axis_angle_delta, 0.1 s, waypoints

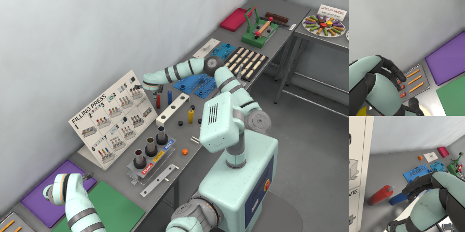R 627 -268 149, -1 -1 -100, 32 -95 0, 49, tips 13 8 104, 20 70 106, 6 70 105. L 452 439 334, 0 0 -100, -97 -26 0, 21, tips 14 -16 90, 14 -62 92, 5 -37 63. Base. Camera -70 550 1181, 39 -54 -75, -81 -59 0

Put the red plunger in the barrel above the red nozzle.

right position: 2.7 -2.9 -0.5; rotation: 0.00 -0.07 1.00 8.6; gripper: 4.9; thumb: 0.0 -0.1 0.0; index: 0.0 0.0 0.0; middle: 0.0 0.0 0.0
left position: -0.1 0.0 0.0; rotation: -0.21 -0.48 0.85 0.8; gripper: 2.1; thumb: 0.0 0.0 0.1; middle: 0.0 0.0 0.0
base: 0.0 0.0 0.0
